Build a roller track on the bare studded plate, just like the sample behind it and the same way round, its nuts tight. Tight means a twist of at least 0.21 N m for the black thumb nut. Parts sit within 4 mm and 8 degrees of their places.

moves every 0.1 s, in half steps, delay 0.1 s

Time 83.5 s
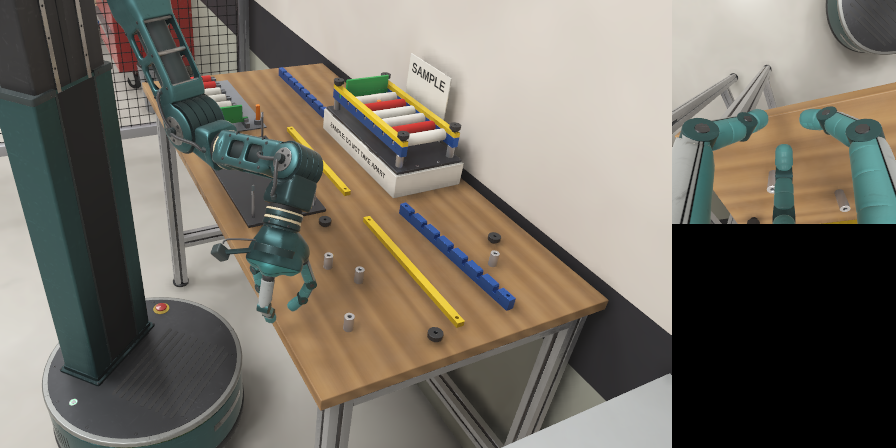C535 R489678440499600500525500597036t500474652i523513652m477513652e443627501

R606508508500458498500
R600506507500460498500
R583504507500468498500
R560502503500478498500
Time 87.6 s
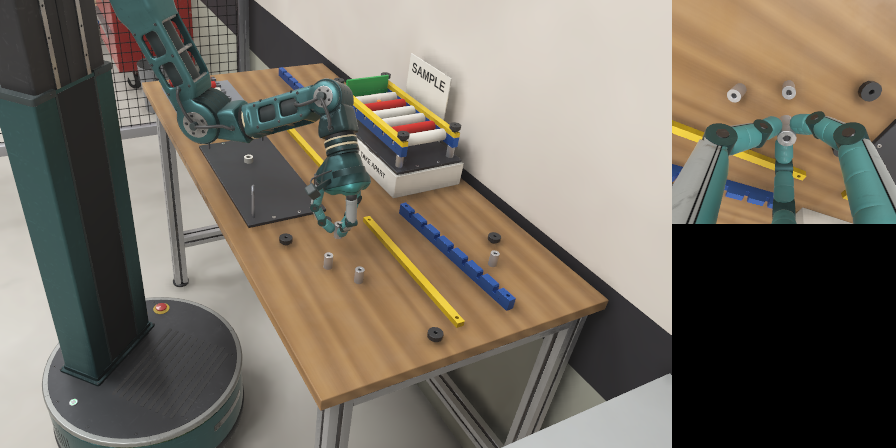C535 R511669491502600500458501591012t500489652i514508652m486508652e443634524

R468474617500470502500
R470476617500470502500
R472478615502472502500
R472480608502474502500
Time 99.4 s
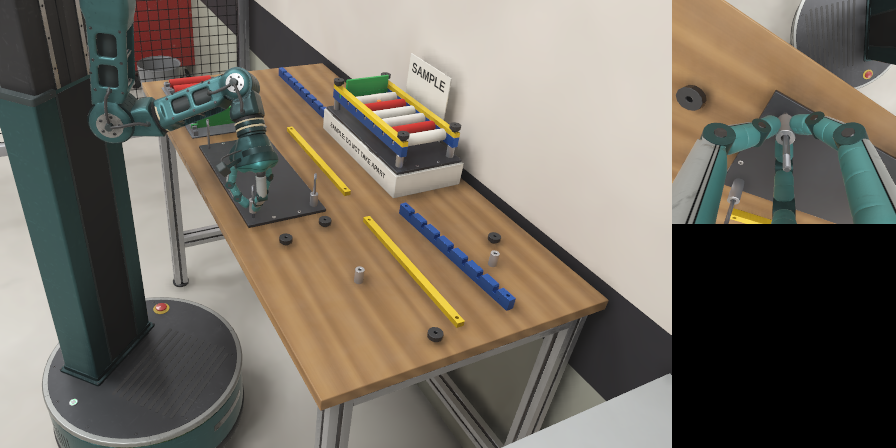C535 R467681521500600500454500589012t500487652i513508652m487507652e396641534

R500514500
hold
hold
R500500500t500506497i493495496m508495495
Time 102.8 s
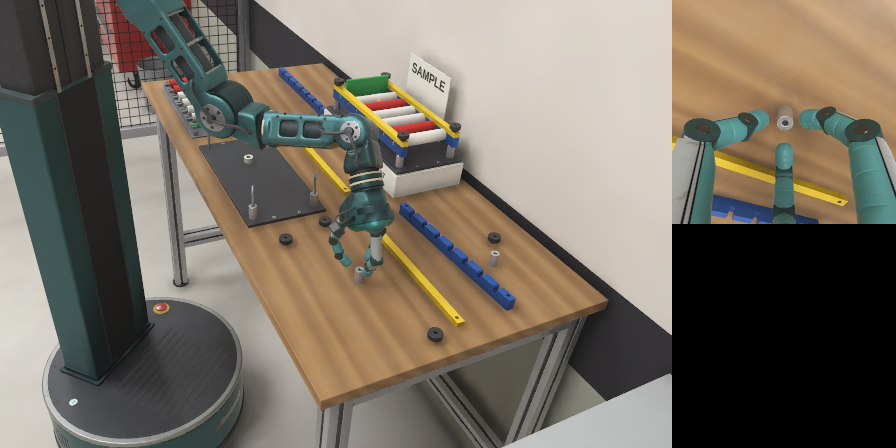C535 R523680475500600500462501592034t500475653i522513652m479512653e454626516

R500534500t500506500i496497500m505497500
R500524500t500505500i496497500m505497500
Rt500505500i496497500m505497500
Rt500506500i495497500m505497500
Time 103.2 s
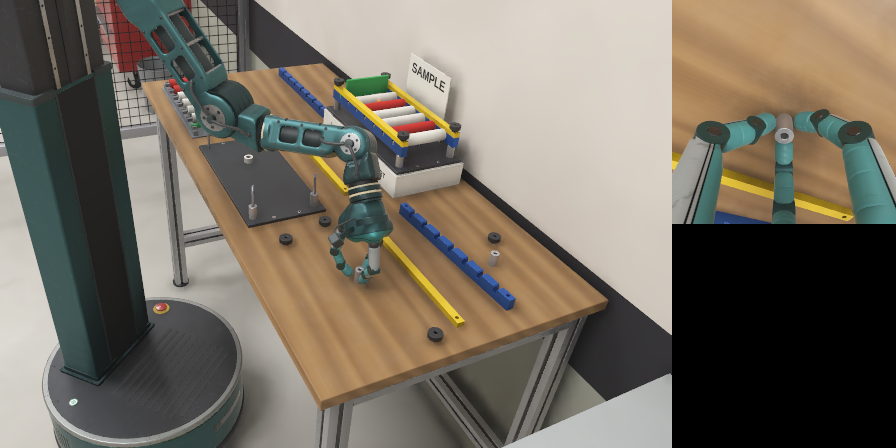C535 R523686475500600500462500592020t500483653i517510653m485509653e455626516

Rt500506500i495497500m505497500
Rt500503498i496498498m504497497
Rt500507495i490494494m511494493
Rt500512493i484491490m516491489
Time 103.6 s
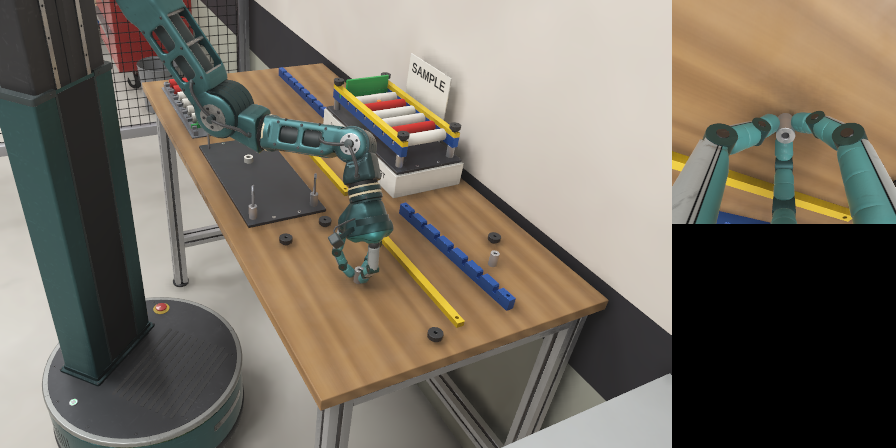C535 R523686475500600499462501592014t500486654i515508654m487507654e454626516

Rt500513493i484491490m517490490
Rm516491490
hold
R498496502
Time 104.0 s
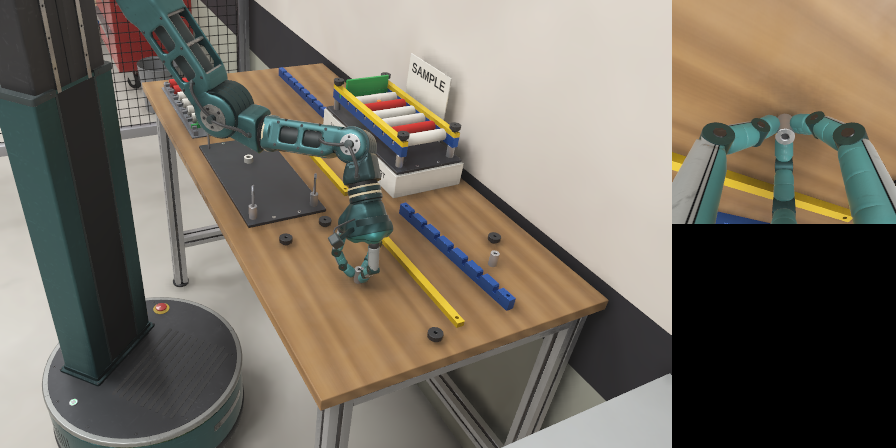C535 R523686475500600499462501592012t500486652i514508652m488507652e454626516

R493476508500498500500
R486458519500492500500
R465454546500482500500
R442460574500472502500
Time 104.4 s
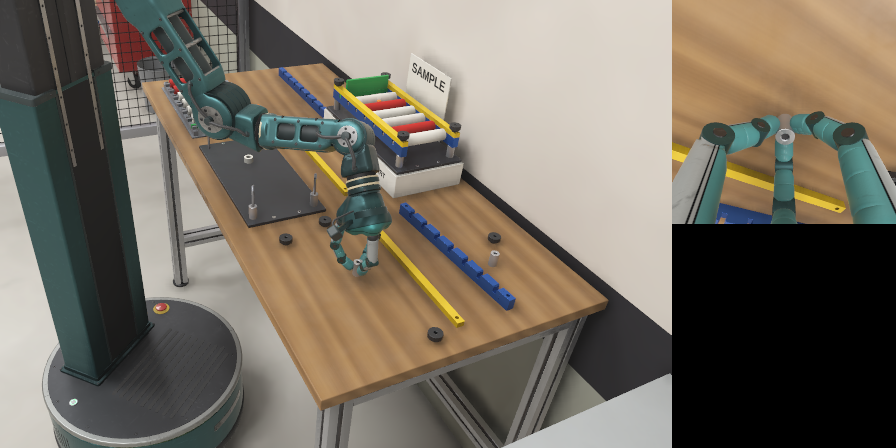C535 R521681477500600499459501591012t500486652i514508652m488507652e452627517

R430470591500466502500
R427480598500464500500
R425486598502464502500
R425486598502464502500
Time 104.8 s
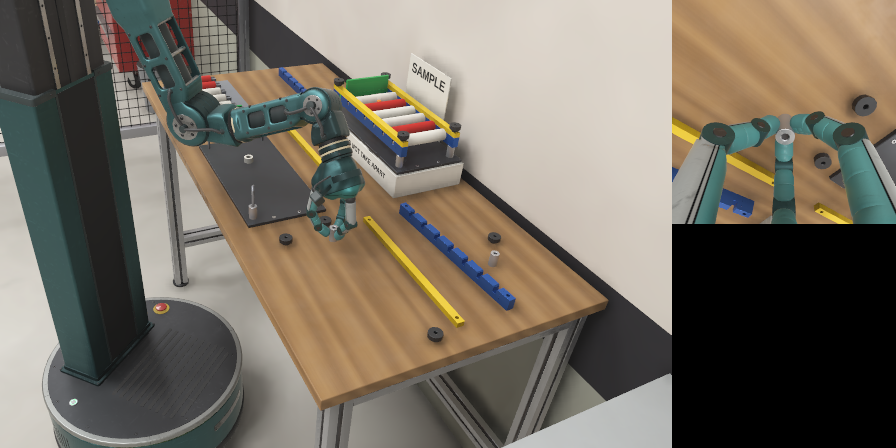C535 R508675495501600499440502580012t500486652i514508652m488507652e436637526

R425486598502462502500
R425488598500462502500
R425488598500464502500
R425486598502464502500
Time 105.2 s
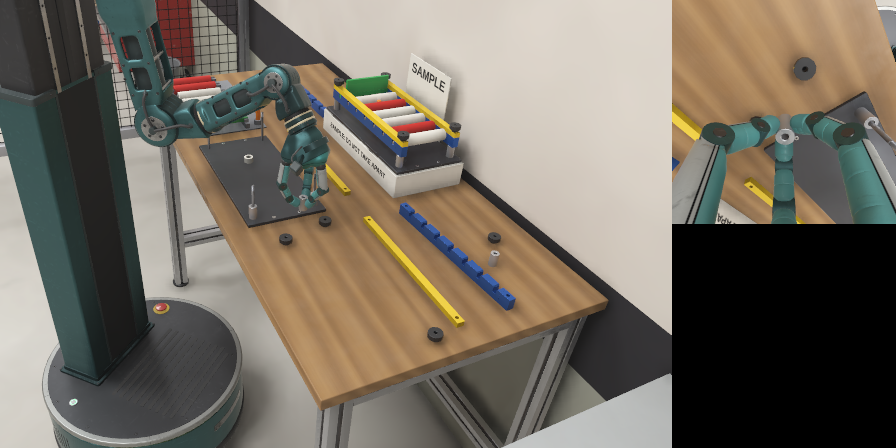C535 R492671516501600499420501560012t500486652i514508652m488507652e417642533

R425486598502462502500
R425486598502462502500
R425486598502464502500
R425486598502464502500
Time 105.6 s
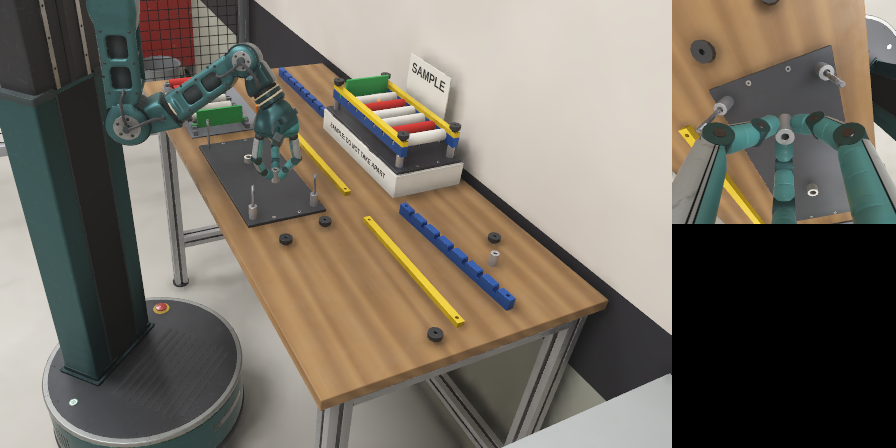C535 R475668537501600499407501536012t500486652i513508652m488507652e402642533

R425488598503464503500
R425486600503464503500
R427486598502464502500
R427486598502464502500
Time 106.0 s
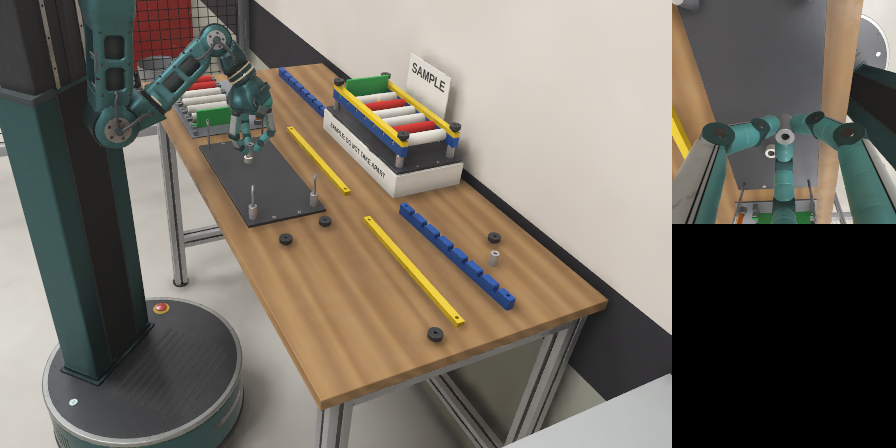C535 R459665558501600499401501510012t500486652i514508652m488507652e396641526

R427486598500464502500
R425486600500464502500
R427490600503464503500
R430492595503466503500
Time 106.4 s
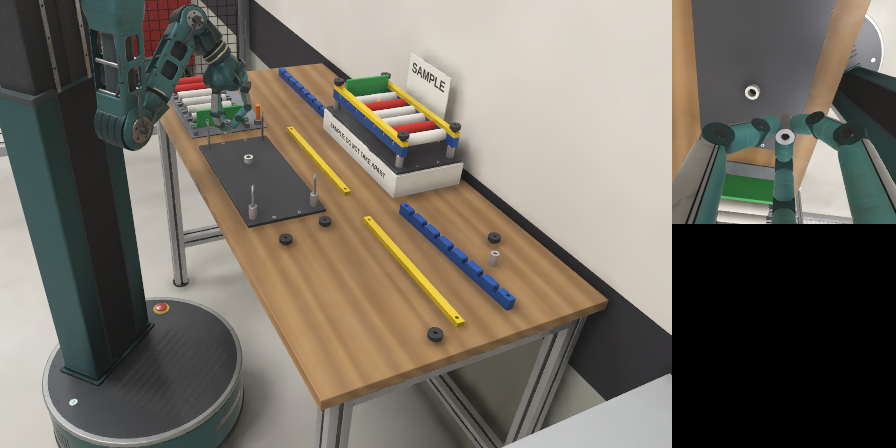C535 R443662578501600499401501483012t500486652i514508652m488507652e404642527

R443502576500472502500
R458510554500480502500
R478510529502490502500
hold
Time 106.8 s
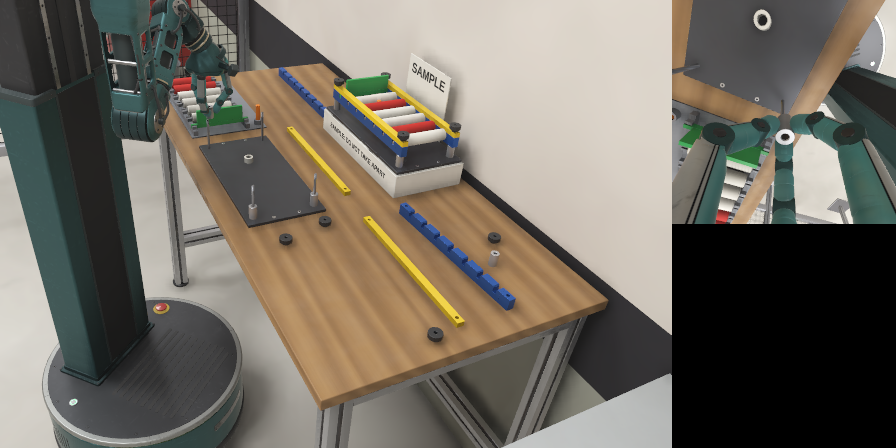C535 R431662594501600499407500463012t500486652i514508652m488507652e407642535

hold
hold
R500502502
R498506502
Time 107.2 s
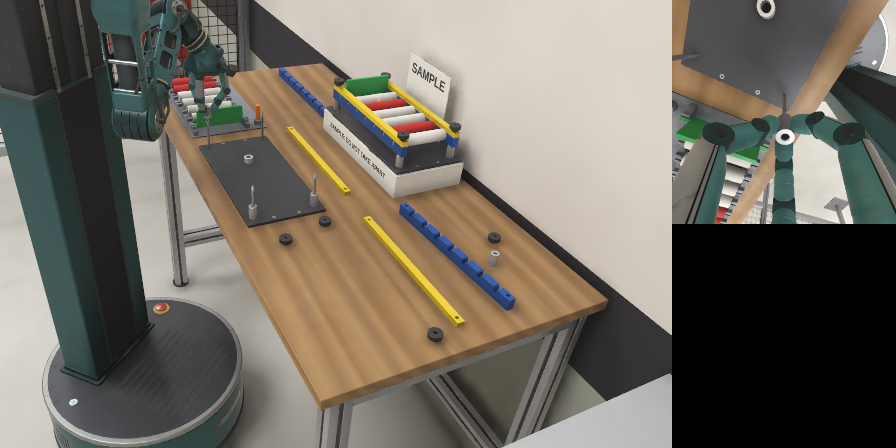C535 R430662595500600500407500462012t500486652i514508652m488507652e407642535

R498508502
R500510500
R500512500
R500512500
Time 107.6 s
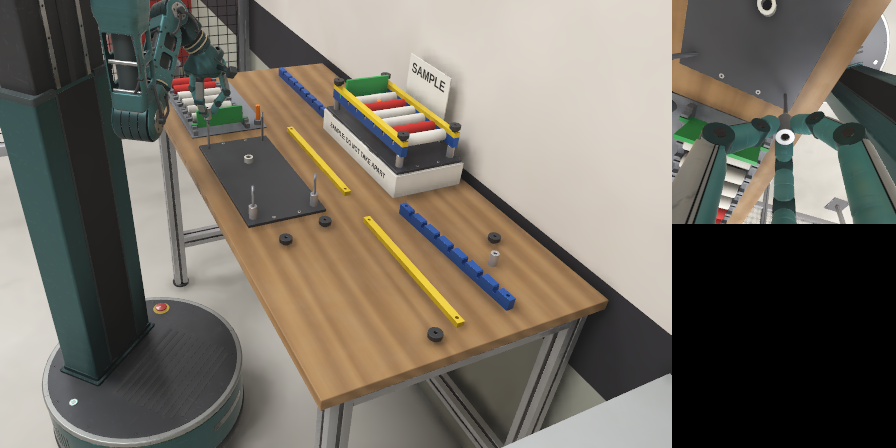C535 R430664596500600500407500462012t500486652i514508652m488507652e407642534

R500512500
R500510500
R500510500
R500510500
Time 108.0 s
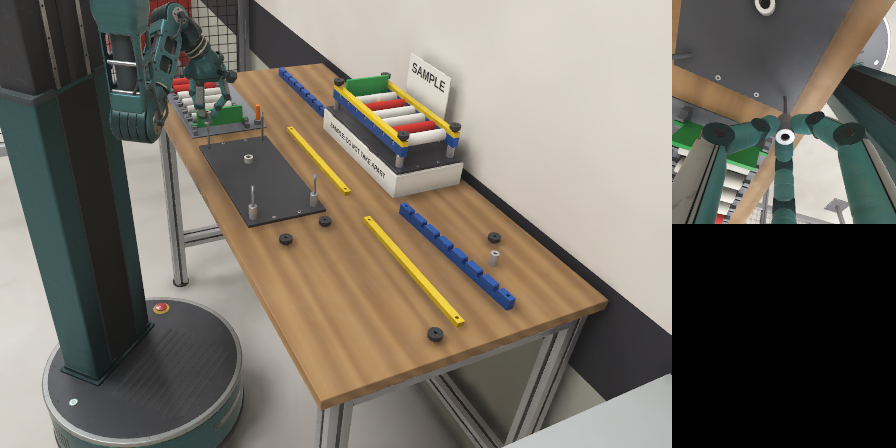C535 R430666596500600500407500462012t500486652i513508652m488507652e407642533

R500508500
hold
hold
R500520500
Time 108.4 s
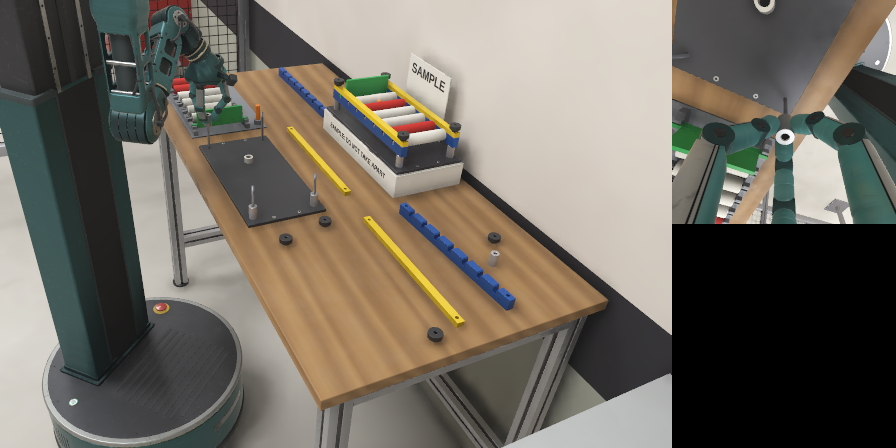C535 R430668596500600500407500462012t500486652i514508652m488507652e407642532

R500542500
R500548500
R500542500
R500538498
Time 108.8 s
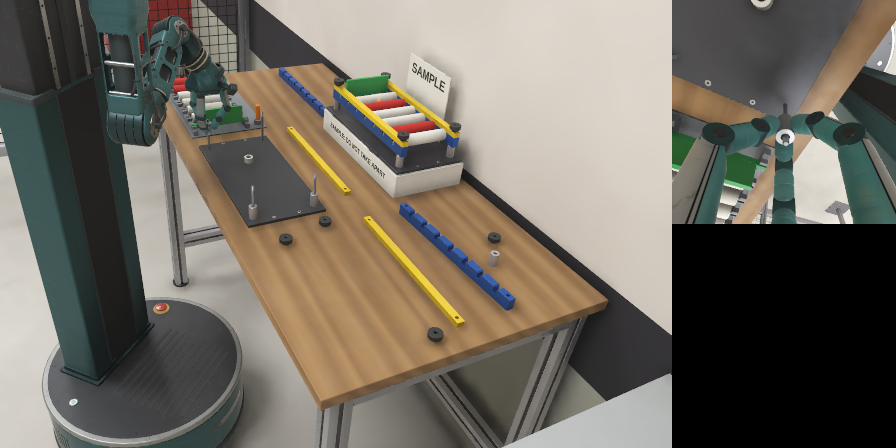C535 R430675596500600500407500462012t500486652i514508652m488507652e406642529

R500536500
R500530500
R500524500
R500514500
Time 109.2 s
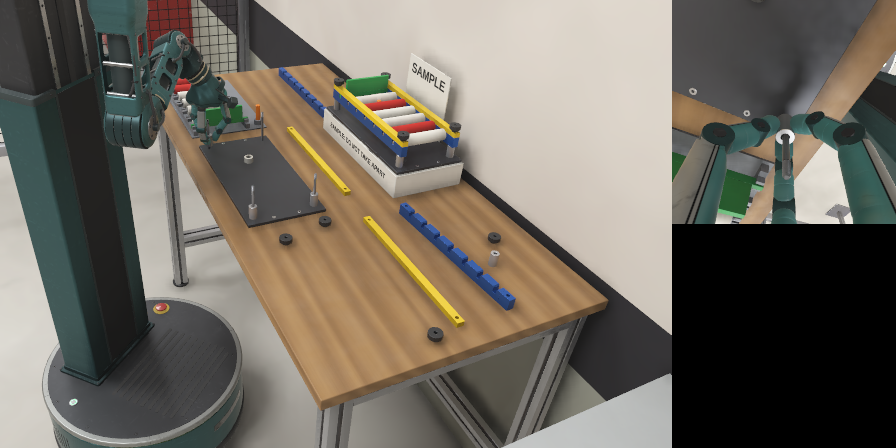C535 R430683596500600500407500462012t500486652i514508652m488507652e406642526

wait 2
Rt500509495i488493493m511493493
R500498500t500503499i496497498m504497498
R500496500t500499500i501500500m499500500
Rt500499500
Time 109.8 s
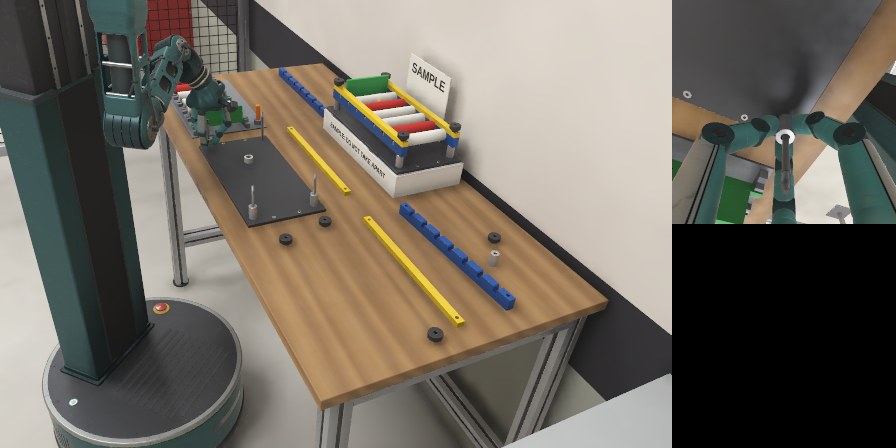C535 R430684596500600500407500462013t500486652i514508652m488507652e406642525

R500496500t500498500i501501500m499501500
R500494500t500498500i502501500m498501500
R500478500t500494500i505503500m494503500
R500456500t500492500i507504500m492505500
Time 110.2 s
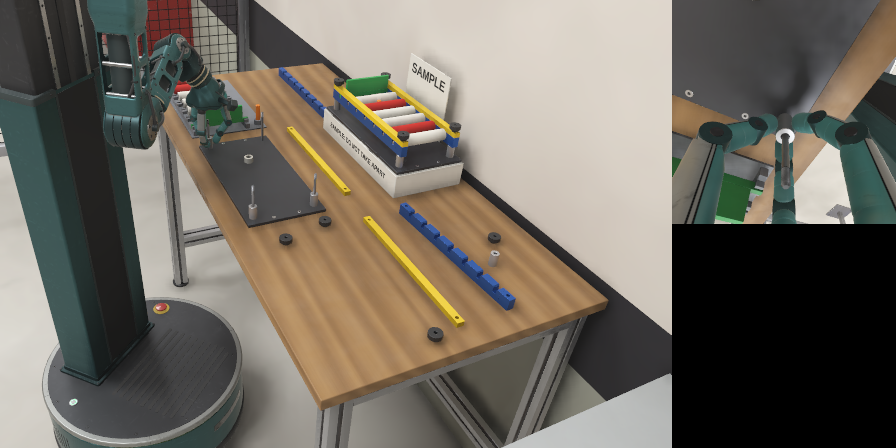C535 R430683596500600500407500462017t500484652i516509652m486508653e406642526

R500430502t500493500i505503500
R506414507
R522424534t500498500
R540450563
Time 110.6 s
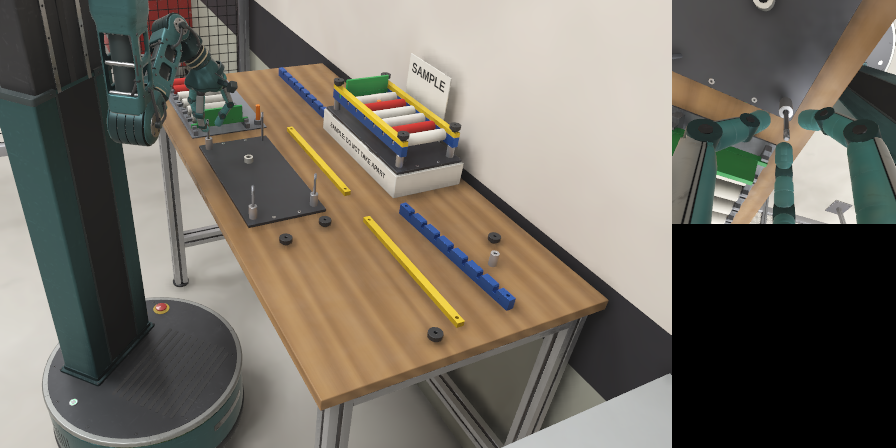C535 R430670596500600501407501462033t500476652i522512652m479512653e407642531

R553484583
R558510590
R559524592
R558528590
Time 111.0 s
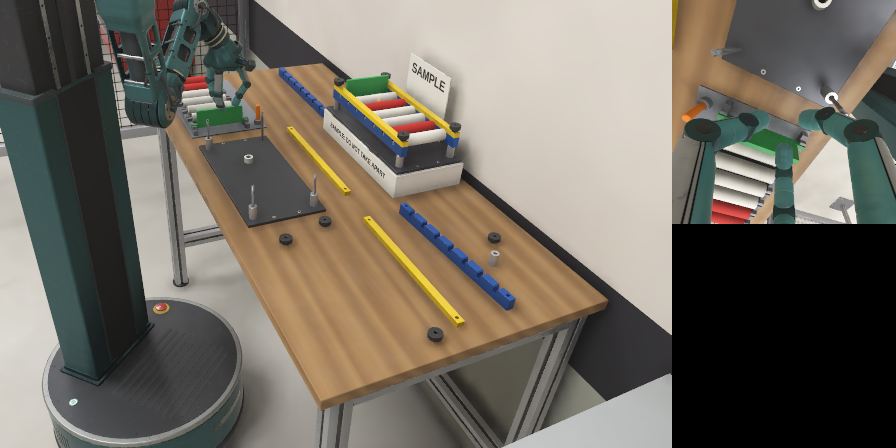C535 R441665612500600499407500462034t500475652i522513652m478513653e411641551

R555528586
R550528581
R543524568
R531518551
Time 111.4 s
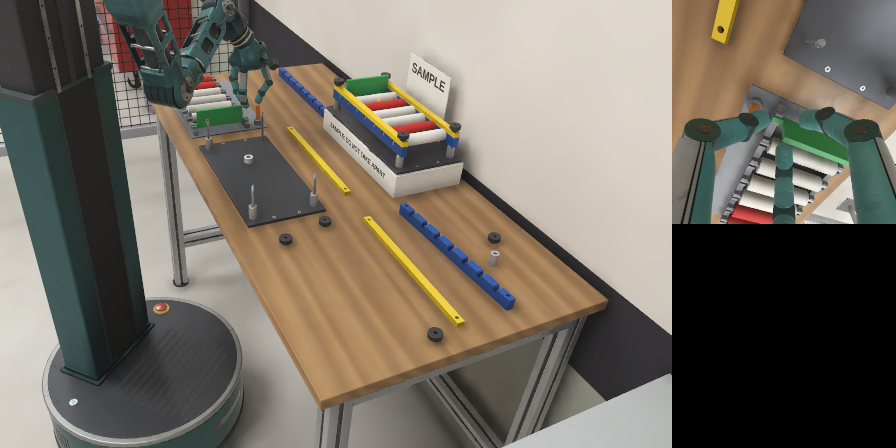C535 R453670631500600499407499462034t500475652i522513652m478513653e417635566

R516510527
hold
hold
hold
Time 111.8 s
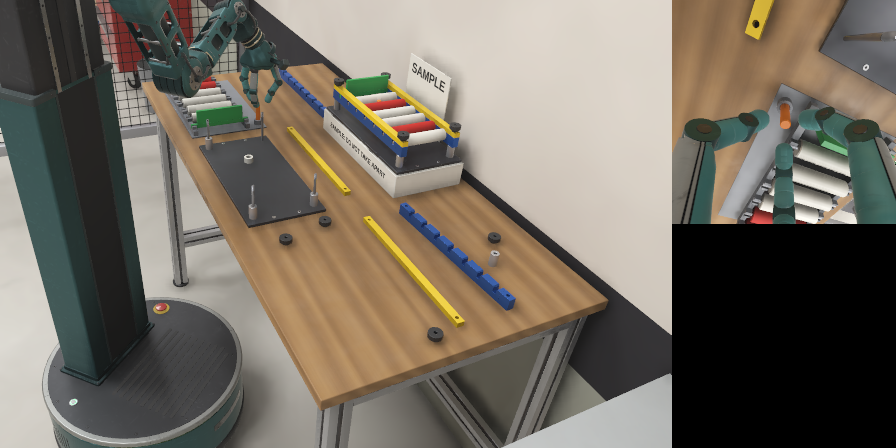C535 R457673638500600500407500462034t500475652i522513652m478513653e420633571

hold
R500500500
R500504500t500505500i496498500m505497500
R500514500
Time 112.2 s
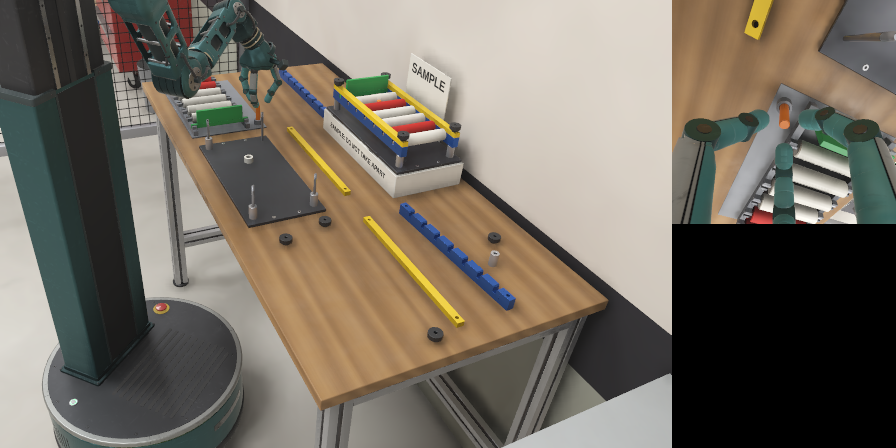C535 R457673638500600500407500462034t500475652i522513652m478513653e420633571

R498524500t500505500i496498500
R498534500t500505500i496497500m505497500
R500534500t500505500i496497500m505497500
R500522500t500505500i496497500m505497500
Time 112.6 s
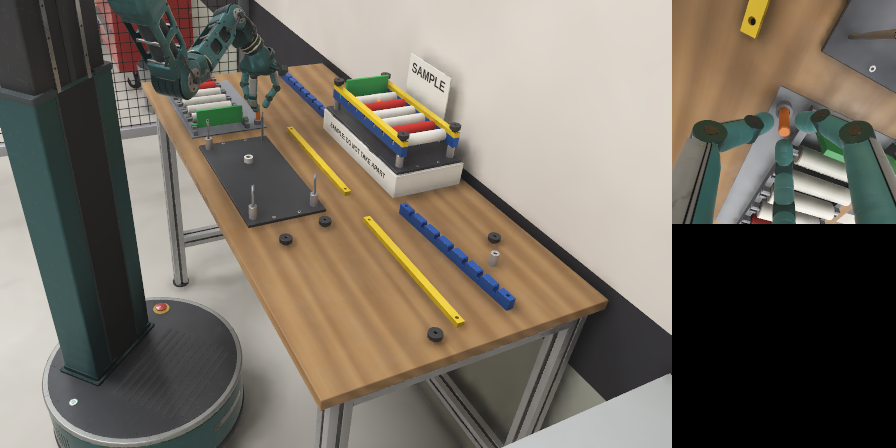C535 R457678638500600500407500462023t500481653i518510653m483510653e419633570

R500510500t500505500i495497500m505497500
Rt500505500i495497500m505497500
Rt500505500i495497500m505497500
Rt500503500i497499500m503498500
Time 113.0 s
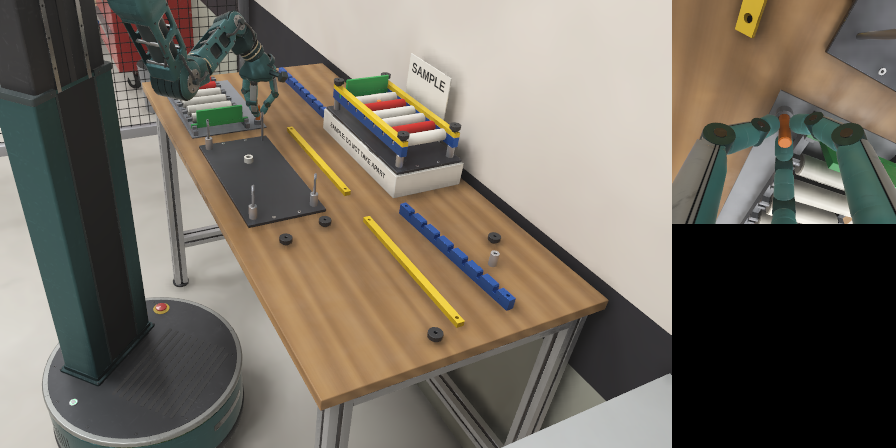C535 R457681638500600500407500462011t500487653i513507653m489507653e419634570

Rt500504497i494497496m506496496
Rt500508495i489494493m511494492
Rt500511494i485492491m515491490
Ri486492492m514492491
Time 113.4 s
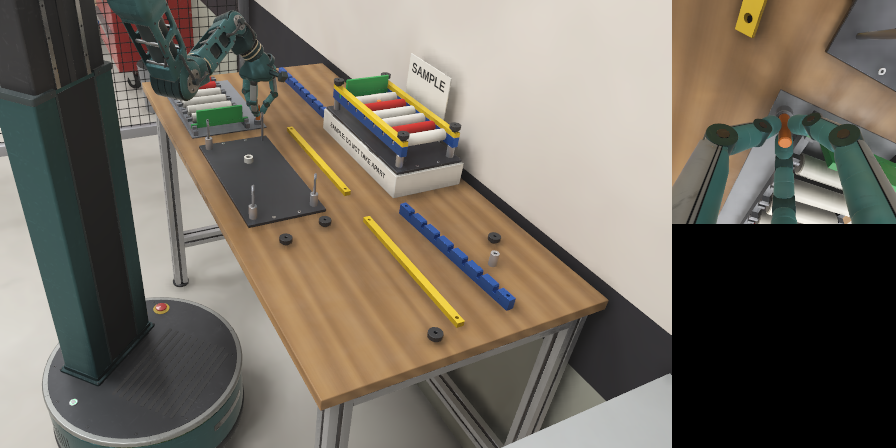C535 R457681638500600500407500462008t500488652i511506652m490506653e419634570

Rt500510495
R500488500
R500466500
R491450486500502500500
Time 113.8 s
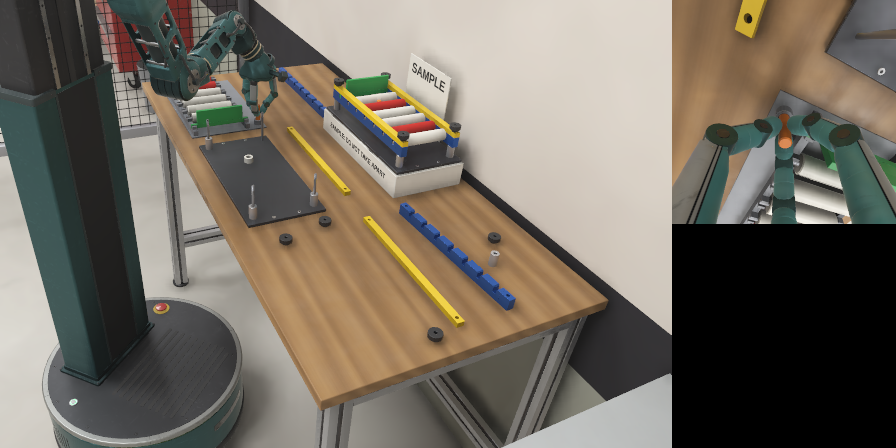C535 R457680638500600500407500462007t500489652i511506652m490506652e419634570

R475444458500508500500
R460458429500512500500
R454482410498516500500
R460502398498518502500
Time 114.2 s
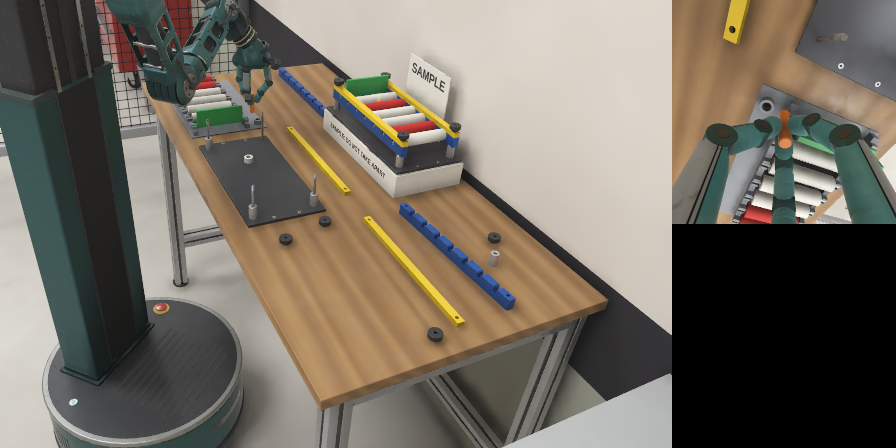C535 R452670630501600501406501467007t500489652i511506652m490506652e417636565

R473512393498518502500
R493516391498520500500
R513518391498520500500
R531518395498518500500
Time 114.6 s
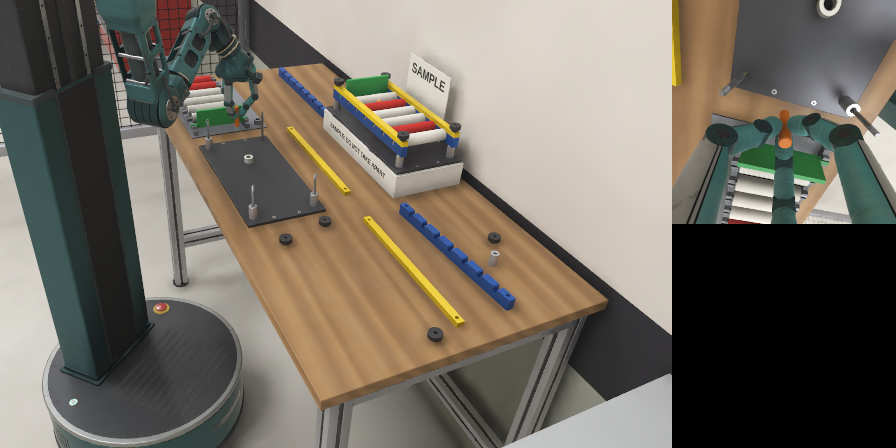C535 R446671608500600501402500480007t500489652i511506652m490506652e411641547

R541516405498516500500
R540512420498514500500
R536510439498512500500
R525506462500508498500
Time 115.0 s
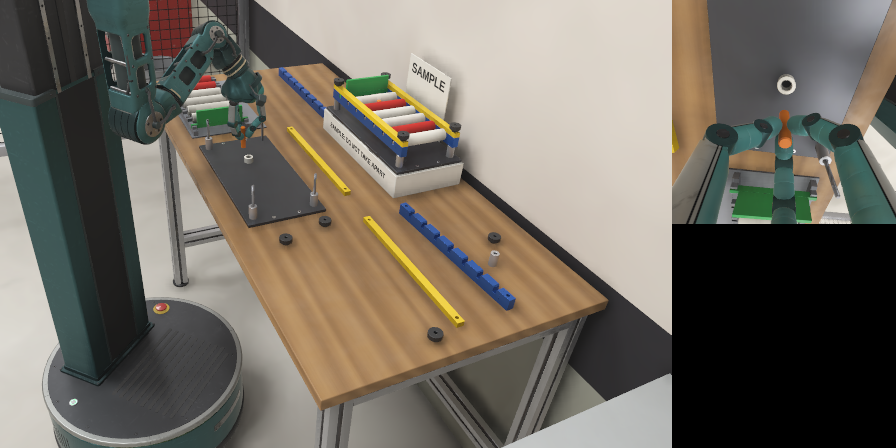C535 R454674587500600500400500492007t500489652i511506652m490506652e406642533

R511502483
hold
hold
hold
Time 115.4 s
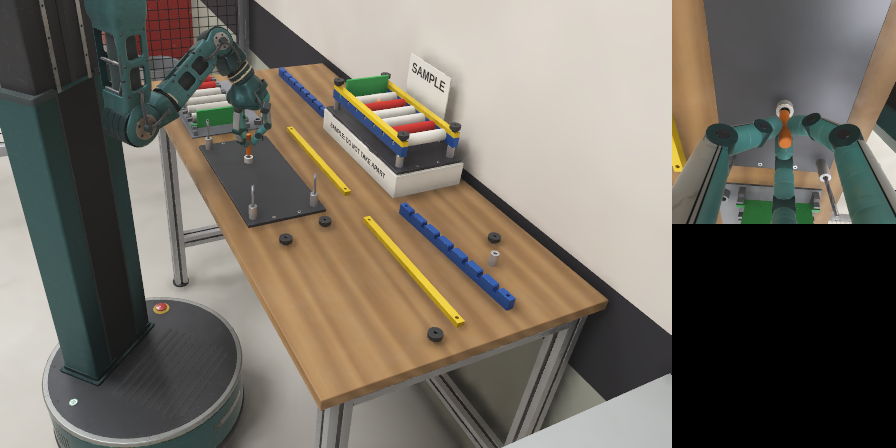C535 R457675582500600500400500496007t500489652i511506652m490506652e405642531

R500502502496500501500
R499504504494500499500
R498506502494500499500
R500508500
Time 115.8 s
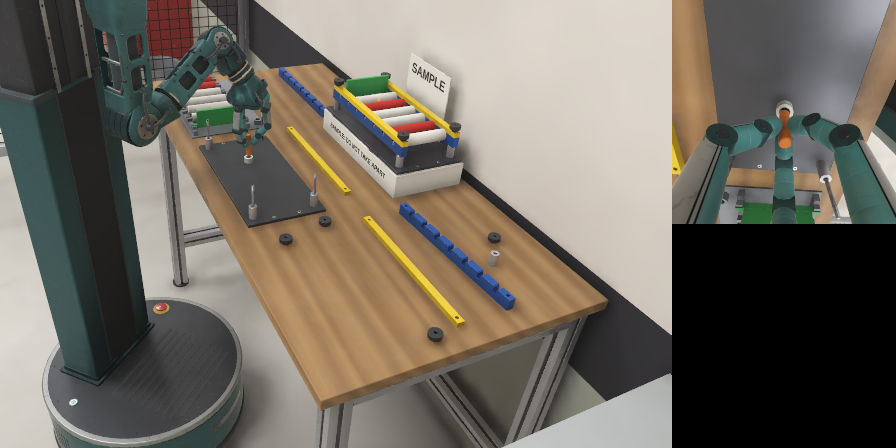C535 R457675582500600498400500496007t500489652i511506652m490506652e405642532

R500508500
R500508500
R500506500
hold
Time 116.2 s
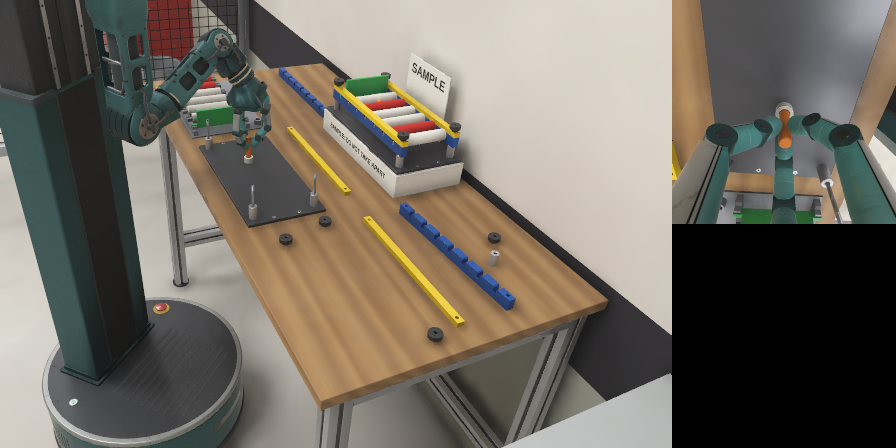C535 R457677582500600496400500496007t500489652i511506652m490506652e406642532

hold
hold
R500506500
R500512498
R500512498
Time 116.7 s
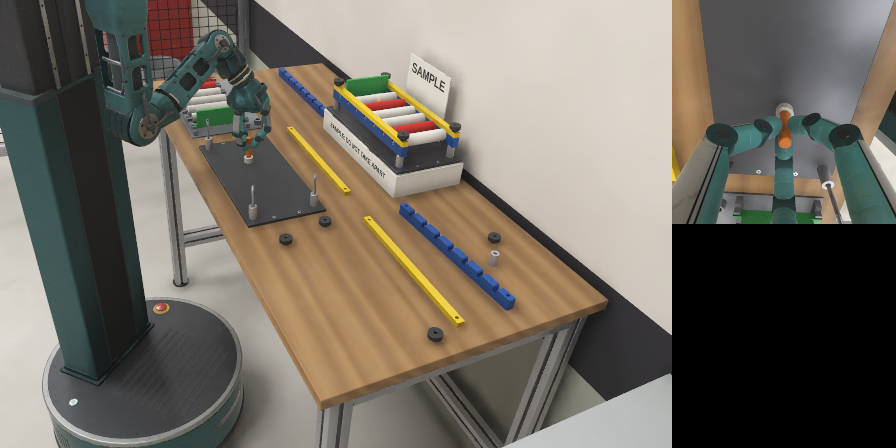C535 R457678582500600496400500496007t500489652i511506652m490506652e405642531

R500510500
hold
hold
hold
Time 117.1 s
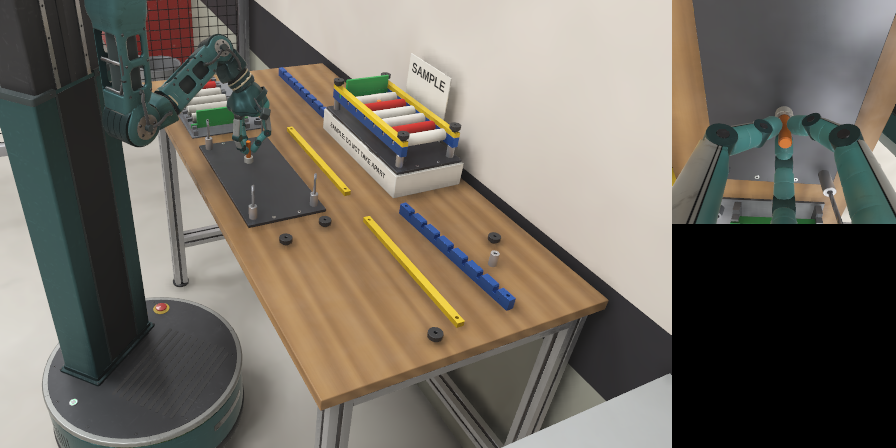C535 R457680582500600496400500496007t500489652i511506652m490506652e405642531

Rt500505497i493496496m507496496
R500498500t500501500i499500500m501500500
Rt500499500i501500500m499500500
R500498500t500498500i501501500m499501500
R500496500t500498499i502501499m498501499
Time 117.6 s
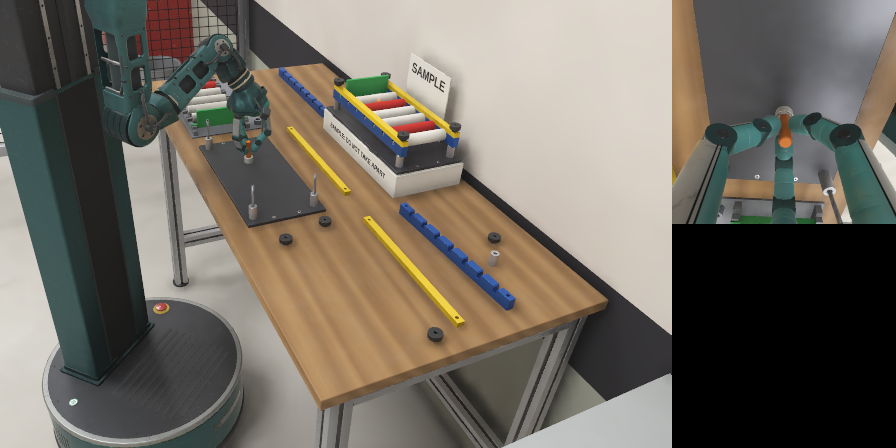C535 R457680582500600496400500496010t500487653i512507653m489506653e405642531

Rt500497499i502501499m498501499
Rt500492500i507504500m492505500
R500494500t500489500i509505500m489506500
R500478500t500490501
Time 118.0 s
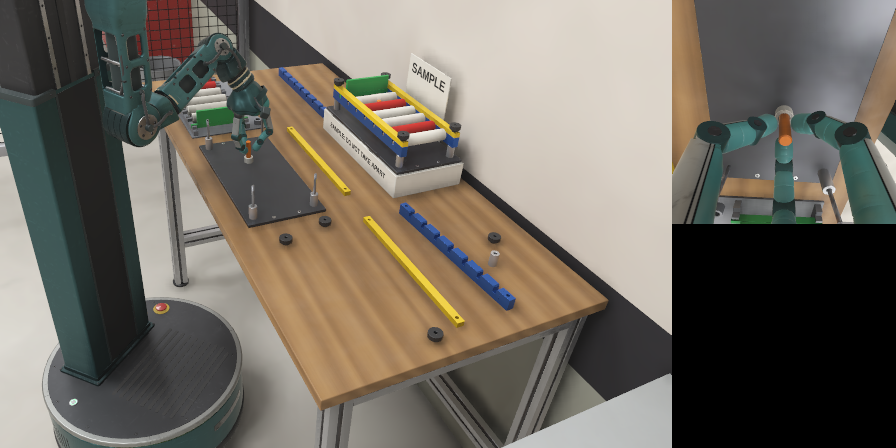C535 R457679582500600496400500496020t500482652i516509652m485509652e405642531

R500456500i505503500
R502428500
R509412494500506500500
R536434470500528500500
